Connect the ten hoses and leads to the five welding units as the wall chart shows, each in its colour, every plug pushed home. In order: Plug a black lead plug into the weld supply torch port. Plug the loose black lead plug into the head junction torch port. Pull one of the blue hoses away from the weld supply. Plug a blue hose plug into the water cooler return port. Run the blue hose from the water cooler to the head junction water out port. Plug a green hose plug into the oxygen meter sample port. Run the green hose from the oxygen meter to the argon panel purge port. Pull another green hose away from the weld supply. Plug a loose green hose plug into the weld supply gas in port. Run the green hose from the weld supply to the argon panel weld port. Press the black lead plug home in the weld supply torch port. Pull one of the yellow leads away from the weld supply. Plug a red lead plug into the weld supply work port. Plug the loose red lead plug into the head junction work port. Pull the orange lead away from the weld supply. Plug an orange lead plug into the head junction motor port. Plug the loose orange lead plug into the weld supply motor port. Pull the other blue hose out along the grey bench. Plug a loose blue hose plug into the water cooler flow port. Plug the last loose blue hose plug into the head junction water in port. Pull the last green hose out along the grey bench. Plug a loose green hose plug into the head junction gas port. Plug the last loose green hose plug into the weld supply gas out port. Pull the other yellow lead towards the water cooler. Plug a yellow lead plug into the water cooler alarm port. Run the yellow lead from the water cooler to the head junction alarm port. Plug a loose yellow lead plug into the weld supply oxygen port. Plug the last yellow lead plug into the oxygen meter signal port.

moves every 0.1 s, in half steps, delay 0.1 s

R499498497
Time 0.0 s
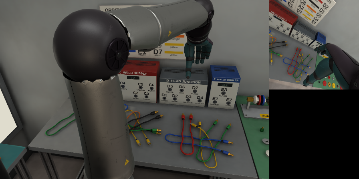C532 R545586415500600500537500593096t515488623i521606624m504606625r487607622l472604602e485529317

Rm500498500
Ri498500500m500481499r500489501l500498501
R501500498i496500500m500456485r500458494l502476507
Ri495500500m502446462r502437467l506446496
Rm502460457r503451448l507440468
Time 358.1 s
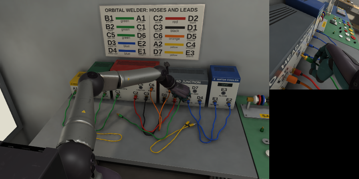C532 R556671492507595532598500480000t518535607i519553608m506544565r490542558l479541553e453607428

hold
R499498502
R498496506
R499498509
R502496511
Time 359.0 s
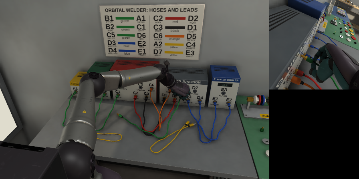C532 R556670495507595532598500479000t518535607i519553608m506544565r490542558l479541553e454608428

R504490512t500505498r500500501l500500501
Rt501506497i501495497r499500500
Ri501494496m500501499r500501499l500501499
Rt502507497i502493496m500501498r500501498
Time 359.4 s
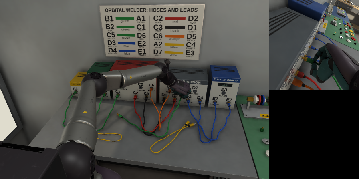C532 R557669496507595532598500479000t516535606i519554609m506544565r490542558l478541553e456608428

Rt502508497i502492496
Rt502508496i502492495l500500499
Rt502509496i501490494
R499498509t502515492i501485490
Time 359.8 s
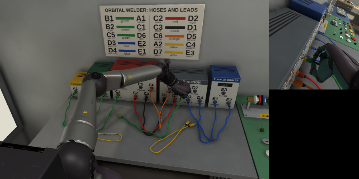C532 R557669496507595532598500479000t517536606i521554609m507545563r490543557l478542551e456608428

R498496513t502519489i501482486
R497494519i501481486
R497494522i503481486r500500499
R495494526m500500499
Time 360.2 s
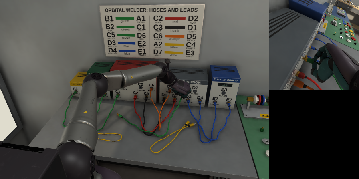C532 R557669497507595531598500479000t515537606i519554609m507545563r490543557l478542551e457609429

R496494528
R495492533
R495492533
R495494533
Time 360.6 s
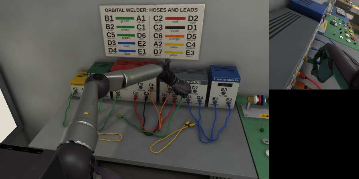C532 R557669497507595531598500478000t513537606i519554609m507545563r490543556l478542551e459609428

R495494530
R495496518
R498500506
R497500501e492502502
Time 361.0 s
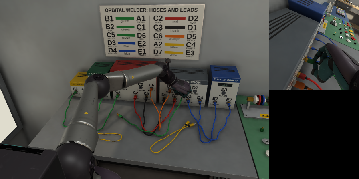C532 R557669497508595532598500478000t513537606i519554609m507545563r490543556l478542551e459610428

R497500501e493502500
R496500502
hold
hold
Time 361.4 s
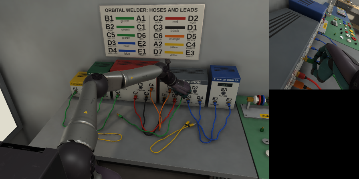C532 R557670497507594532598500479000t514537606i519554609m507545562r490543556l478542551e457609429

hold
R493496510
R491494518
R490492522
R490492529
R491490535
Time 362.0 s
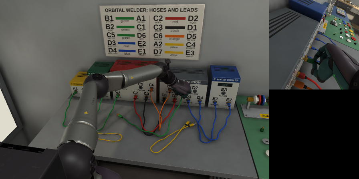C532 R557669497507595531598500478000t514537606i519554609m507545562r490543556l478542551e458610429

R491490539
R491490542
R490490544
hold
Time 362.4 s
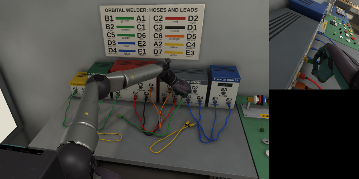C532 R558669498507595531597500477000t512537606i519554609m507545562r490543556l478542551e460610428

R491492539
R493496522
R496504495
R495504489
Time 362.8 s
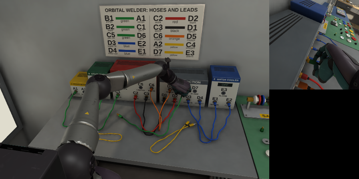C532 R557669499508594532598500478000t509537606i519555609m507545562r490543556l478542551e460611428

R494504491
R494502494
hold
hold
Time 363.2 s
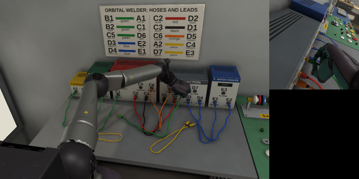C532 R557670498507594532598500479000t513536606i519555609m507545562r490543556l478542551e458609429

hold
R498498499t507518490i504482488
Rt506516491i503483489
Rt506511493i502489492m500499503r500499502l500499501
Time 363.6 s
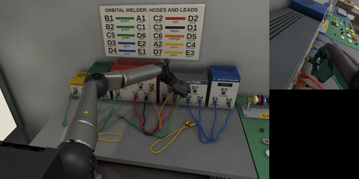C532 R557670498507594532598500480000t513536606i519555609m507545562r490543556l478542551e457609429

Rt505502500i500500497m500499506r500499504l500499503
Rt504495501i498508499m500499510r500499506l501497506
Rt504494501i498509499m500500509r500499504l501498507
Rt503494501i498509500
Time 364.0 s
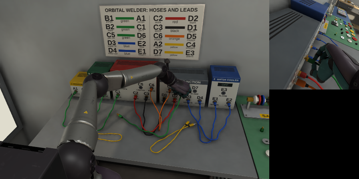C532 R557670498507594532598500480004t516532607i518560608m507543571r490541561l478539556e457609429

R501498498t501498499i499503500r500500502
Rr500500502
R499498497i500499500r500500502
R498500489r500500502
R497500483t500505500i501495500r500499502
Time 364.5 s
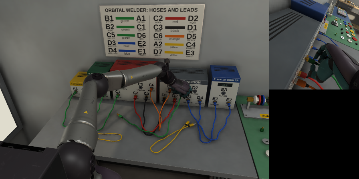C532 R557669498507595532598500480010t518529606i517565608m507544574r490541564l479539559e458609429

R497500483
Ri501495500
R500498493i500495500
Ri500495500
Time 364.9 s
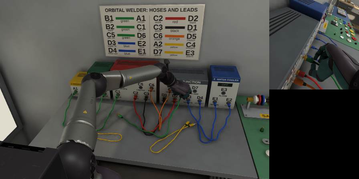C532 R556670496507595532598500480003t518534606i518560608m507544574r490540566l479539559e456608428

Rt499502500i500495500
Rt500503500i501495500
Rt500503500i501498500
Rt500501499i500497499
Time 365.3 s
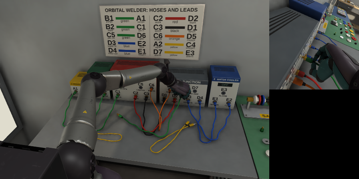C532 R556670496507595532598500480000t517535607i519555609m507544574r490540566l479539559e456608428

Rt500504497i500495497m500500498r500501498l500501499
Rt500507496i501492495m500500497r500500497l501500497
Rm500500497l501501497
Rm500500497r500500497
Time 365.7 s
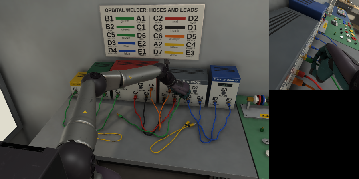C532 R556670496507595532598500480000t518536606i519554608m507544572r490540564l479539557e456608428

Rt500504498i501495497m500500497r500500497l500500498
Rt500503499i501497498m500500497l500500498
Rm500500497r500501497l500500498
Rm500500497r499501498l500501499
Rr499501499
